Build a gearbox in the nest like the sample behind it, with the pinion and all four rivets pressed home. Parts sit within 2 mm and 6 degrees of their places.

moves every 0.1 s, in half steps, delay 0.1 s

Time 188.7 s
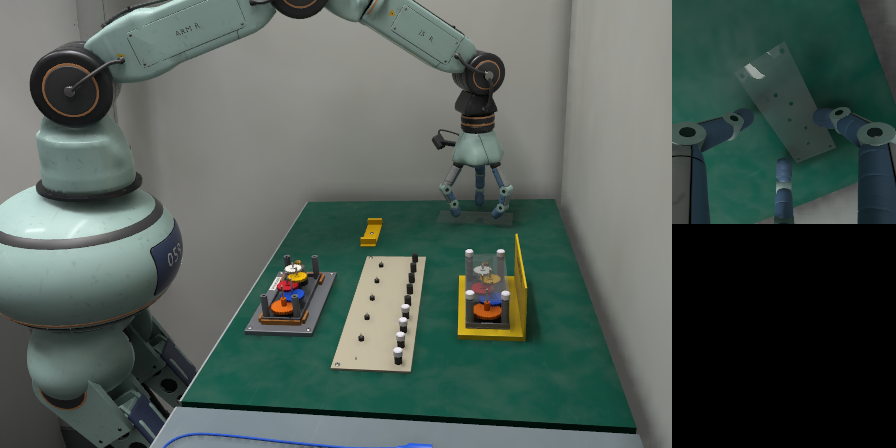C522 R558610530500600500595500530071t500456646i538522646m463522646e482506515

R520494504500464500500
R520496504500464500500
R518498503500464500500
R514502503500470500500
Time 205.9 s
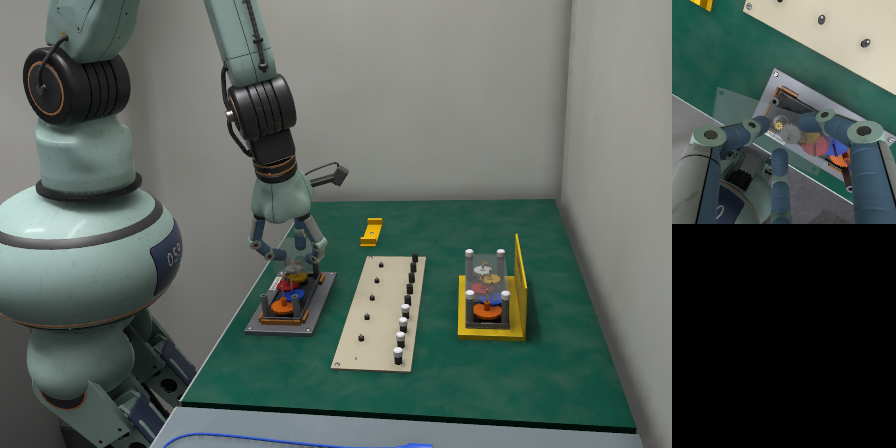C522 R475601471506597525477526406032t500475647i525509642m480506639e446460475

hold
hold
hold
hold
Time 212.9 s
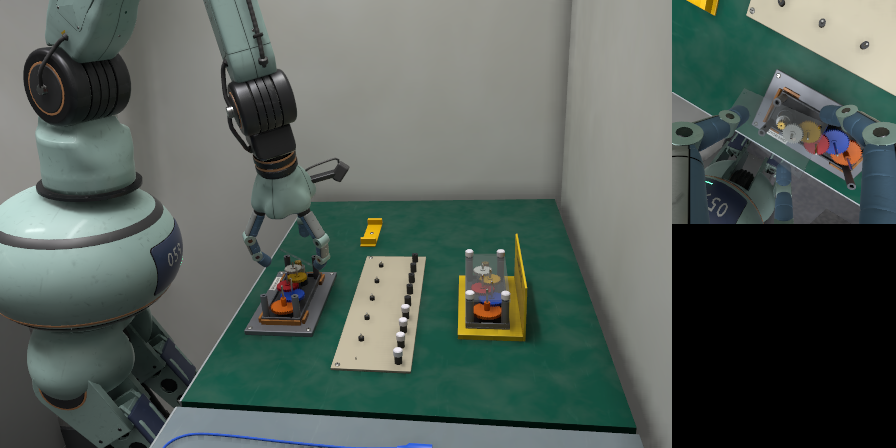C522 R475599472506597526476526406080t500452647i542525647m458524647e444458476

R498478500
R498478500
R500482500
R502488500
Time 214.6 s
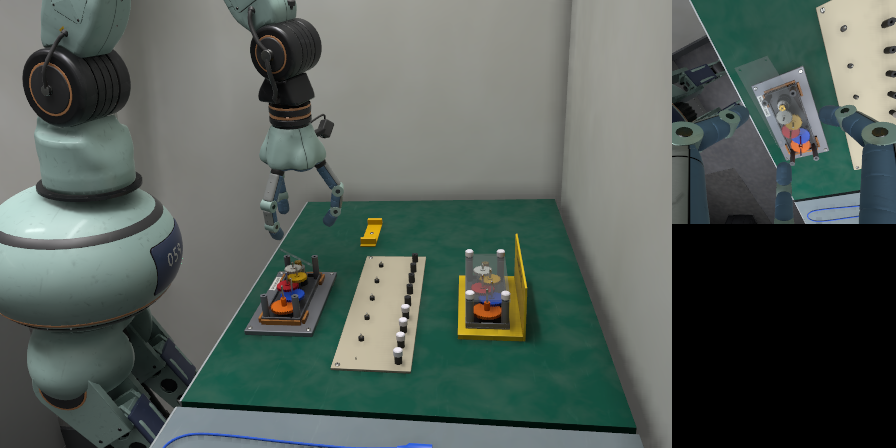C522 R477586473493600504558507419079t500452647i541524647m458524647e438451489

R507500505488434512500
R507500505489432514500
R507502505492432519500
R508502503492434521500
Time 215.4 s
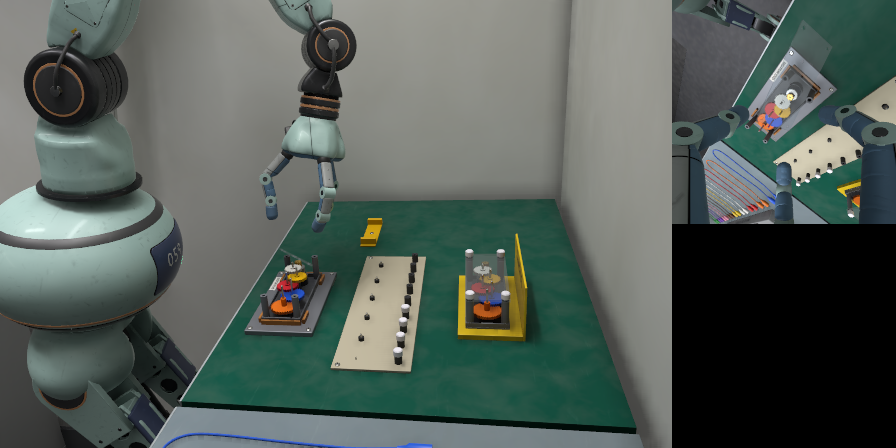C522 R480587474476594475596526505079t500452647i541524647m458524647e447457496

R508504503500438533500
R506504503502440535500
R506504503501440537500
R506504503503444539500
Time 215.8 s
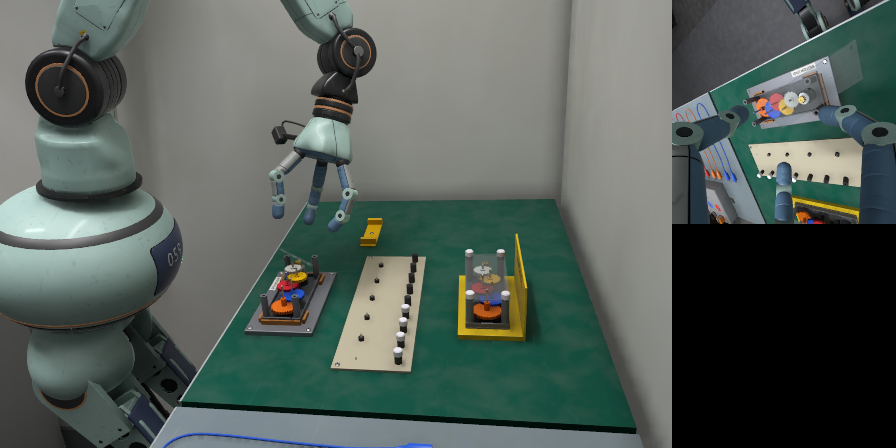C522 R481587474468586462574548546079t500452647i541524647m458524647e454461499

R506506503505444542500
R506508503504446543500
R502510500506448546500
R500512498507450548500
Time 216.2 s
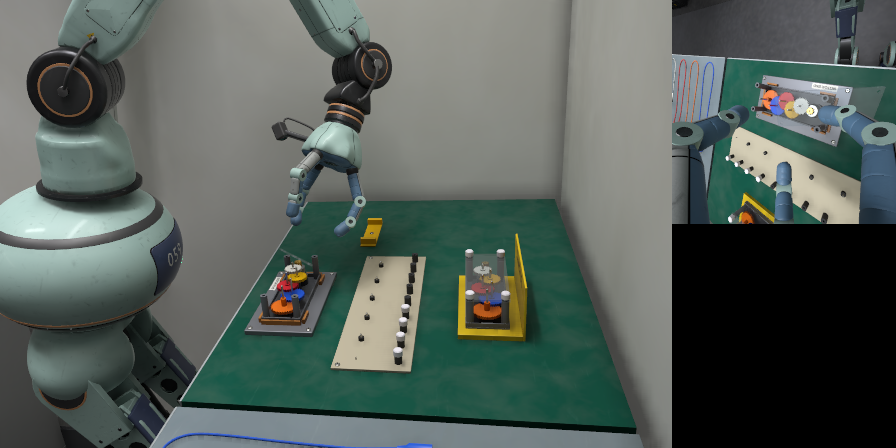C522 R482588475460576449530564571079t500452647i541524647m458524647e461468503

R497518493506458546500
R492526490505466542500
R490526488502474531500
R488520490502484521500
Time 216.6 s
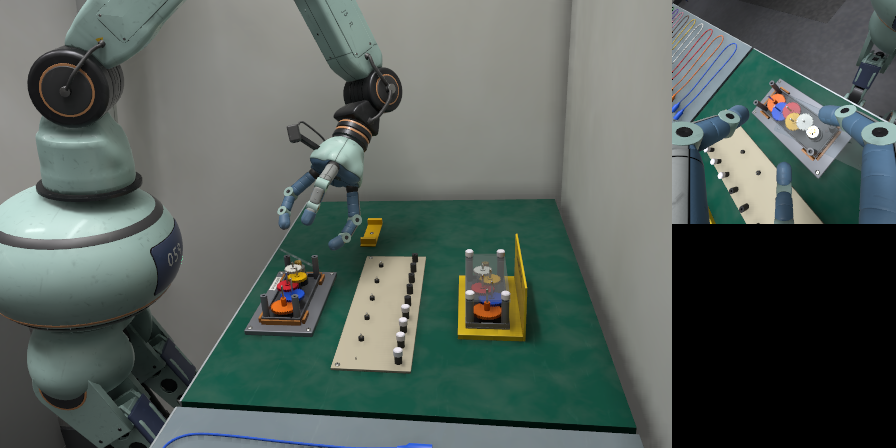C522 R481593473454564439486563577079t500452647i541524647m458524647e468477506

R491512494500492512500
R498504498499498504500
R502500500
R500500500
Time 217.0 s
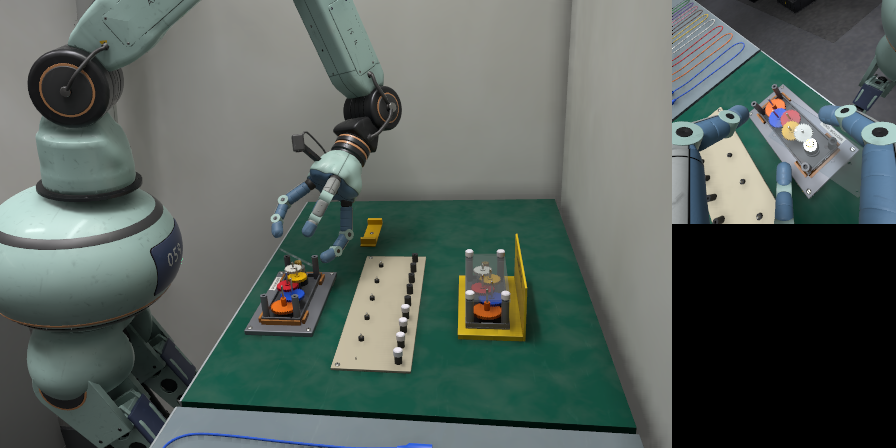C522 R479595471452561436477561576079t500452647i541524647m458524647e470479506

Rt500512500
Rt500521501
Rt500521500
Rt500516499
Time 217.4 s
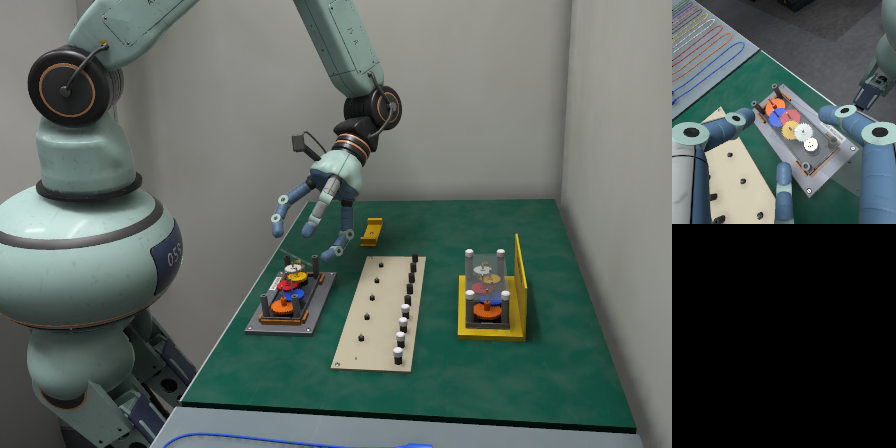C522 R479595471452561437477561576069t500467648i541524647m458524647e470479506

hold
hold
hold
hold
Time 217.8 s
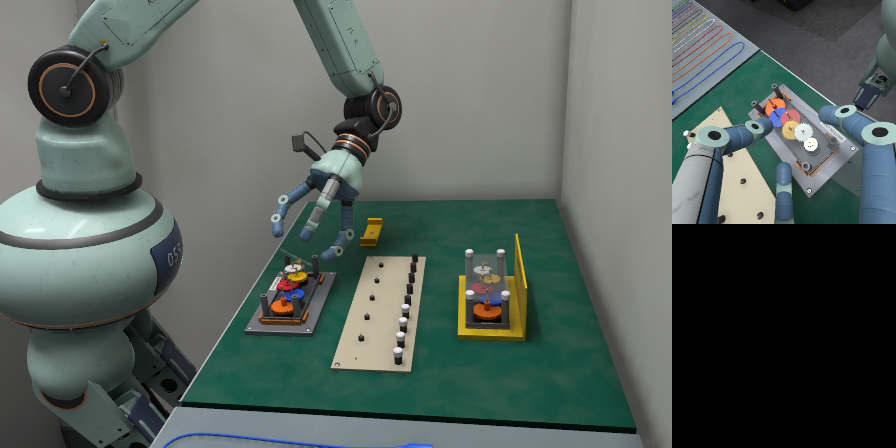C522 R479595471452561437477561576062t500479646i541524647m458524647e470479506

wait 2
R496508501
R491514502
R489518502498500500500
R488518500
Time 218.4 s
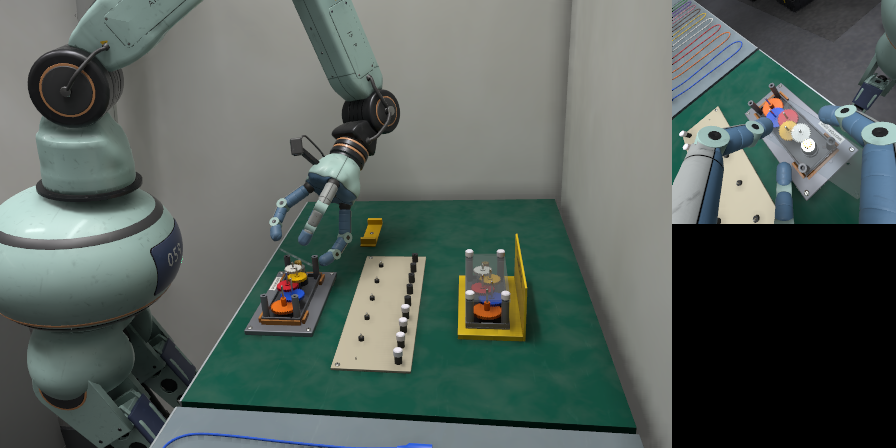C522 R478597472452561436478562575062t500479646i541524647m458524647e471480507

R490514498
R492510497
R496506497
hold
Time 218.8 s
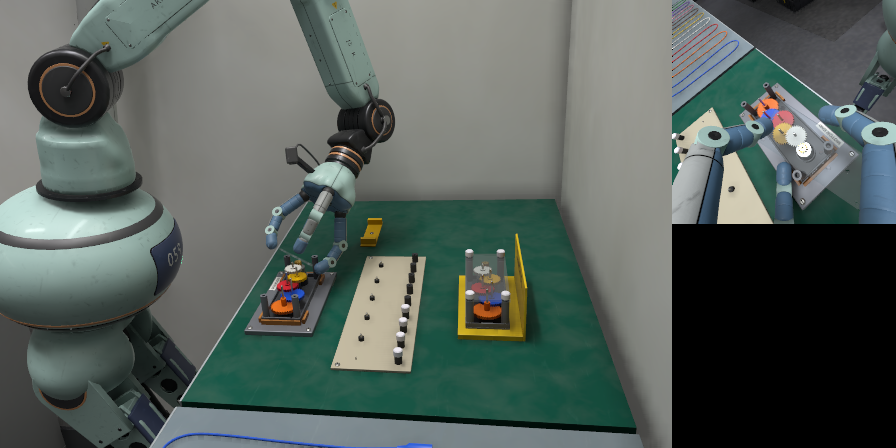C522 R476600471452560436478562575062t500479646i541524647m458524647e472482507

hold
Ri496498500m504497500
hold
Ri496498500m504498500
Ri496498500m504498500
Ri496498500m504498500
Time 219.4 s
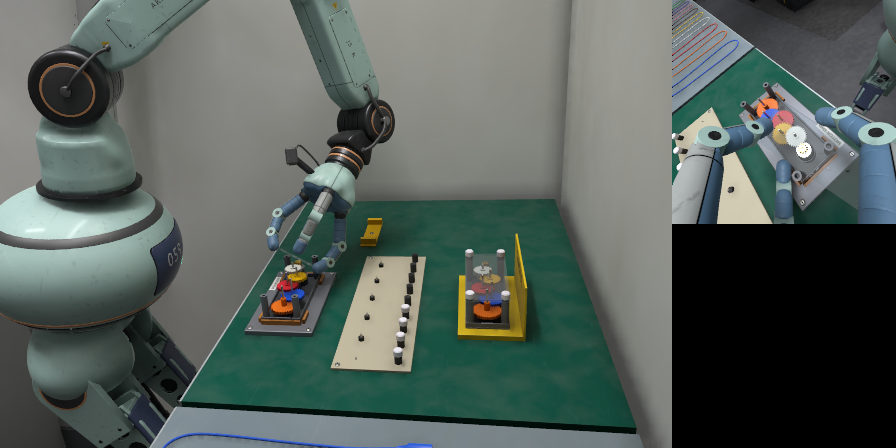C522 R476600471452560436478562575055t500479646i537522647m463522647e472482507

Ri497498500
Ri497498500m504498500
Ri496498500m504498500
Rm505498499
Ri495498499m506499499
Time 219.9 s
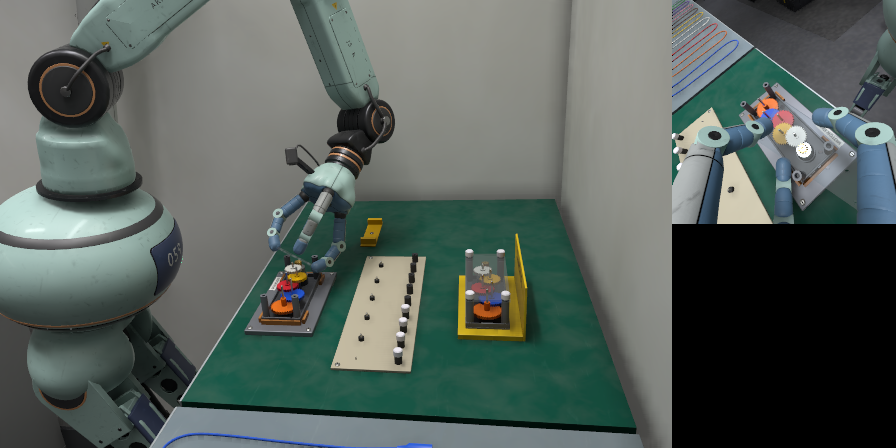C522 R476600471453560436478562575052t500479646i535520647m464520647e472482507

Ri494499499
Rm506500499
R500498500
R498490498
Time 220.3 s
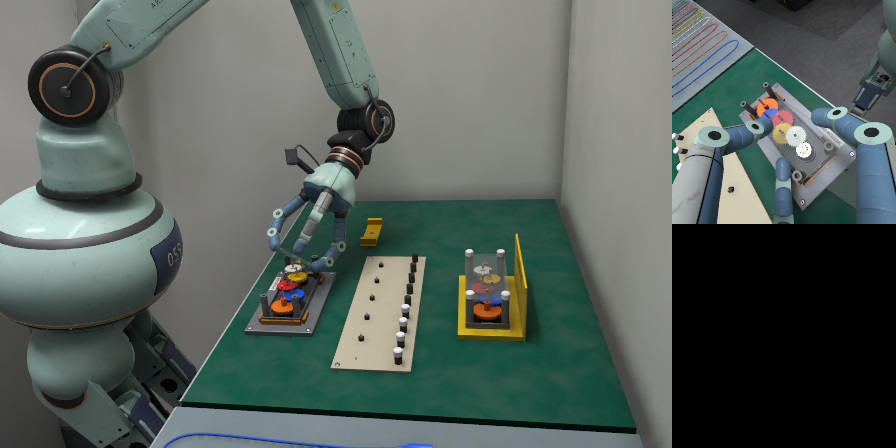C522 R476600471452560436478562575052t500479646i535519647m465520647e472482507

R497480495500500498500
R494476491503500494500
R492478486508502491500
R493482482513504482500
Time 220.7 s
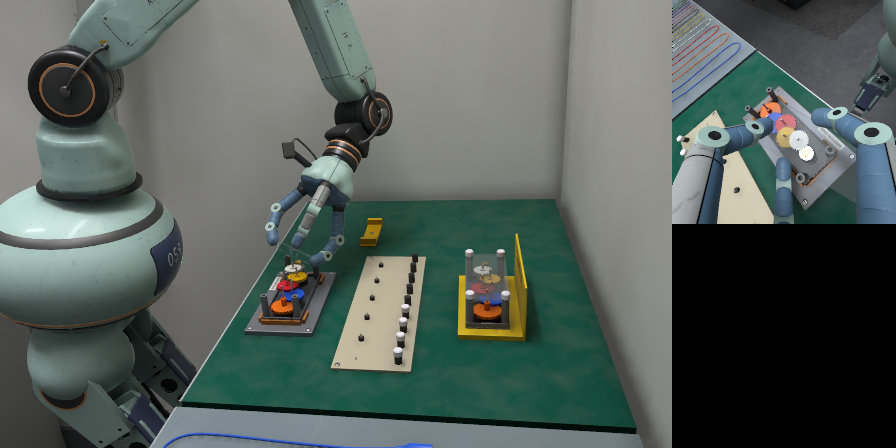C522 R475596470454563437479561576052t500479646i535519647m465520647e468476505

R492488478517504475500
R492494476522506471500
R493498474524506472500
R491500472524506470500
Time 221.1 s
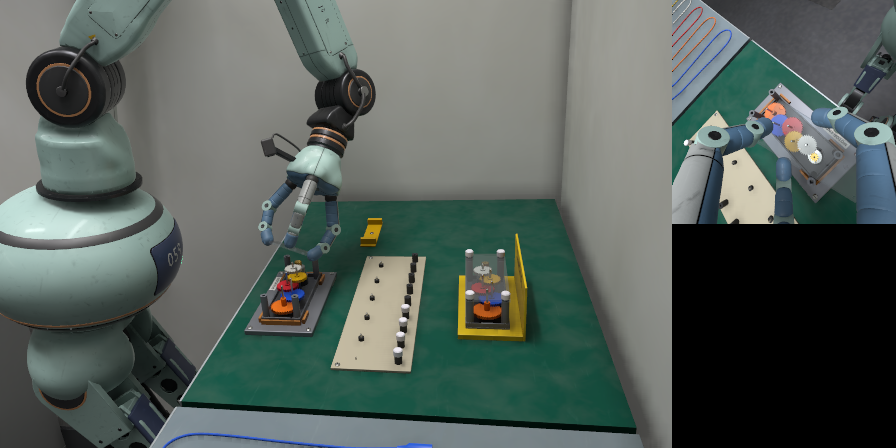C522 R474594465465579449493552585052t500479646i535519647m465520647e458465497

R491502472524506470500
R489506470524506472500
R490510468521508473500
R490514466518506477500
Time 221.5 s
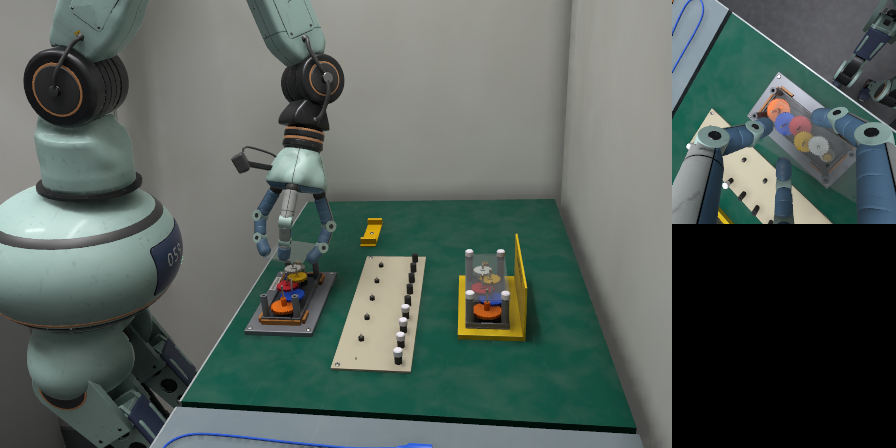C522 R473595459482592465507537593052t500479646i535519647m465520647e448458489

R490516466518506481500
R493514474515504486500
R495510481510502490500
R498506489
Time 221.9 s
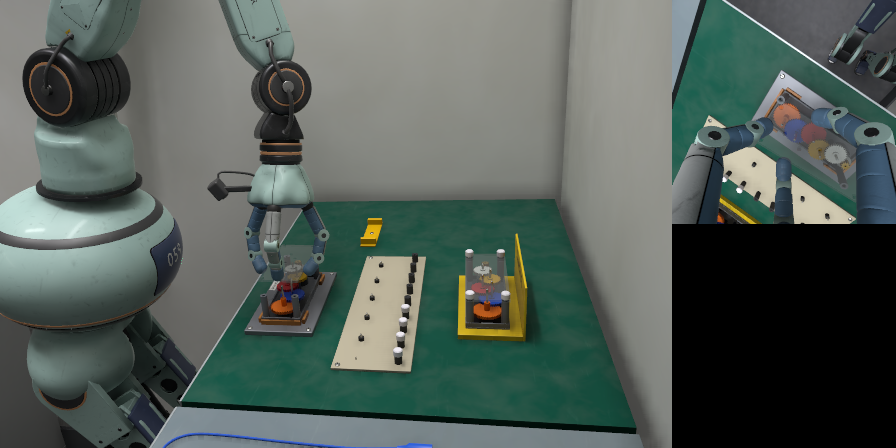C522 R471599453493597477515524596052t500479646i535519647m465520647e445457482

R498502498500502498500
hold
hold
R500502500
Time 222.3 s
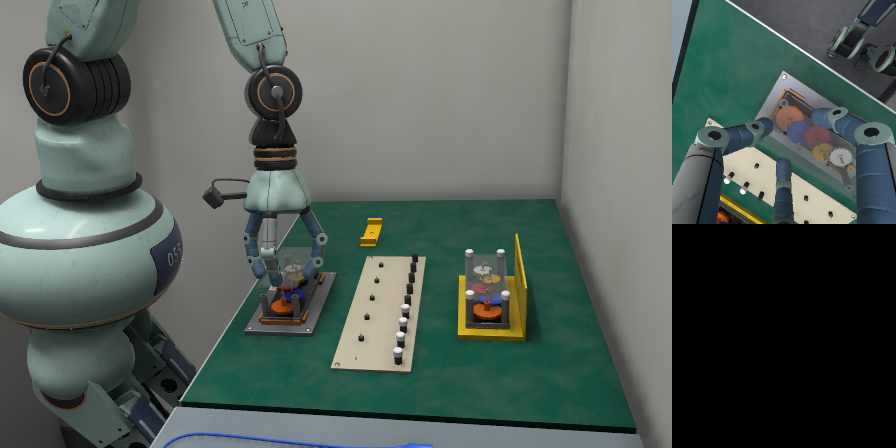C522 R471599452495597478516522596052t500479646i535519647m465520647e445457482

R500502498502500498500
R500504498504500499500
R500504498504502499500
R500504498504502499500
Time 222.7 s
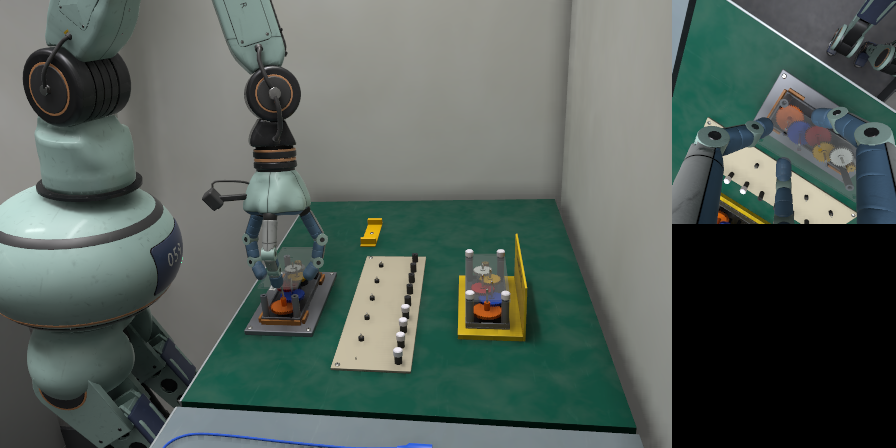C522 R471600452496598480517520596052t500479646i535519647m465520647e446458481

hold
R498502500
hold
R500500500
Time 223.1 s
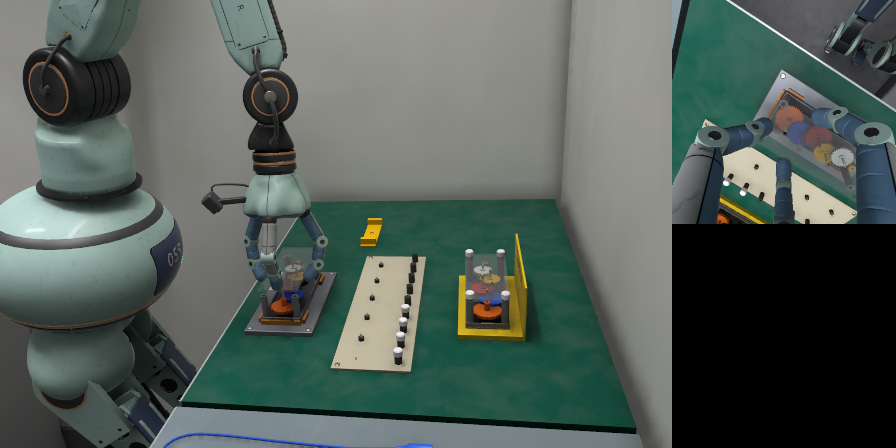C522 R471600452496598481517519597052t500479646i535519647m465520647e446458480

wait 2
R500502500
R500504500
R500504500
R500504500
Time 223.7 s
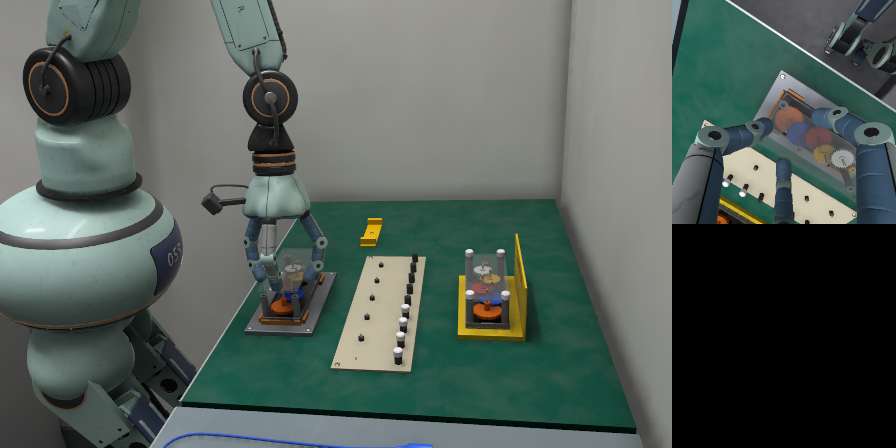C522 R471601452496598481517519597052t500479646i535519647m465520647e446458480

R500504500
R500504500
hold
hold
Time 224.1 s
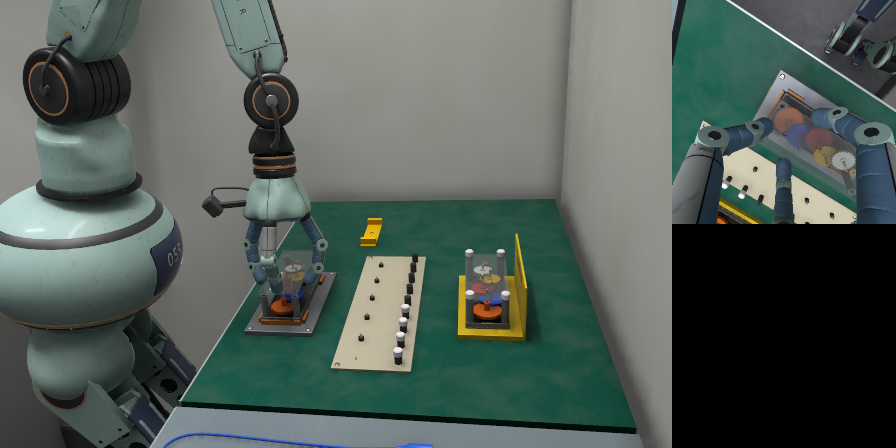C522 R471602452496598481517519597052t500479646i535519647m465520647e447459479

hold
R500502500
hold
R500504500
hold
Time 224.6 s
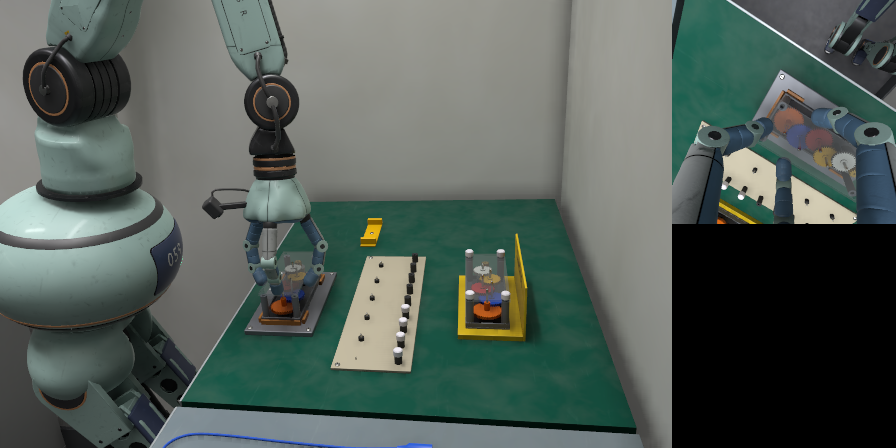C522 R471602452496598481517519597052t500479646i535519647m465520647e447459479

R500502500
R502502500
hold
hold
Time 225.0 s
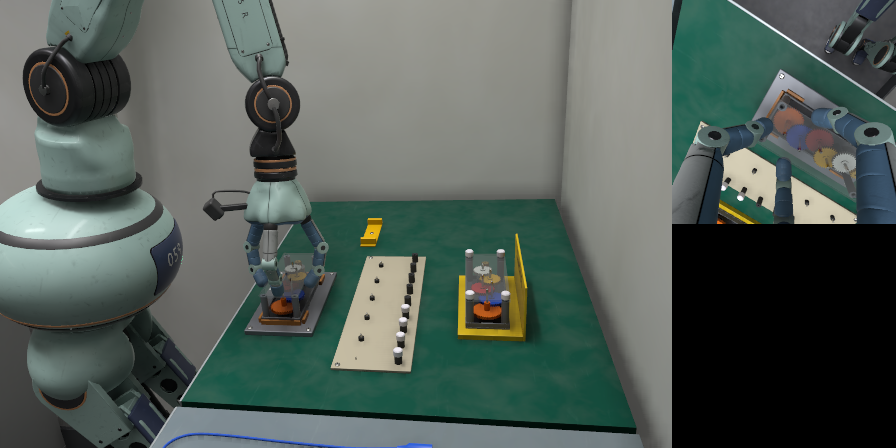C522 R471603452496598481517519597052t500479646i535519647m465520647e448460479

hold
Ri497500500m503500500
Ri500500501m501500500
Rt500498500i502501500m498501500
Rt500495500i503502500m496502500
Rt500483500i508506499m491506500
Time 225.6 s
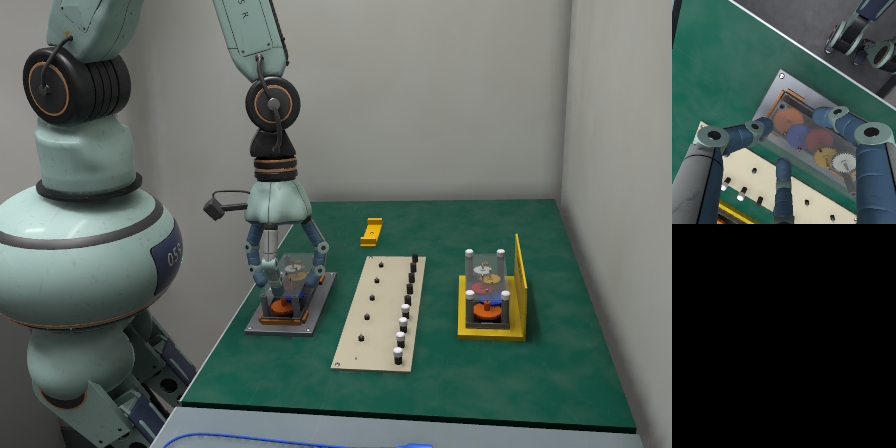C522 R471603452496598481517519597056t500477646i537520647m463521647e448460479

Rt500477500i511507499m489507500
Ri506504500m494504500
Ri499500500m501500500
Ri495497500m505497500
